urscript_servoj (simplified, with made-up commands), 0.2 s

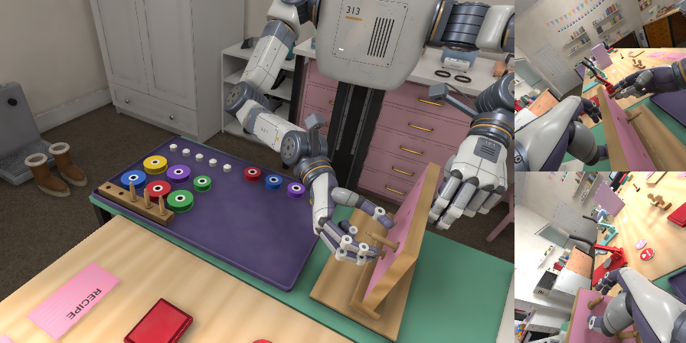R joints 47 6 -53 76 24 -25 116, 682 158 154, 19 98 -6, 95 -20 -25, 45, tips 15 17 124, 24 77 125, 6 77 126, -10 41 65, -21 39 60. L joints 110 63 -119 119 40 -43 81, 587 237 162, 28 -16 -95, -96 4 -29, 46, tips 15 -16 124, 24 -77 126, 7 -77 125, -10 -40 66, -21 -39 59. Torso joints 645. Base. Camera 1086 122 535, -73 -31 -60, -43 90 6
right: servoj([0.8267, 0.1079, -0.9210, 1.3313, 0.4219, -0.4359, 2.0216])
right: rq_move(135)
right: set_thumb([0.015, 0.017, 0.124])
right: set_index([0.024, 0.077, 0.125])
right: set_middle([0.006, 0.077, 0.126])
right: set_ring([-0.010, 0.041, 0.065])
right: set_little([-0.021, 0.039, 0.060])
left: servoj([1.9174, 1.1075, -2.0835, 2.0729, 0.6954, -0.7567, 1.4127])
left: rq_move(132)
left: set_thumb([0.015, -0.016, 0.124])
left: set_index([0.024, -0.077, 0.126])
left: set_middle([0.007, -0.077, 0.125])
left: set_ring([-0.010, -0.040, 0.066])
left: set_little([-0.021, -0.039, 0.059])
set_torso([0.645])
set_base([0.000, 0.000, 0.0000])

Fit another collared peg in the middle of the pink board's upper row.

right: servoj([0.8494, 0.2322, -0.9580, 1.4222, 0.5040, -0.4447, 2.0163])
right: set_ring([-0.010, 0.040, 0.065])
left: servoj([1.9190, 1.1067, -2.0834, 2.0733, 0.6977, -0.7578, 1.4112])
left: rq_move(133)
left: set_thumb([0.015, -0.015, 0.125])
left: set_index([0.024, -0.078, 0.125])
set_base([0.000, 0.000, -0.0003])
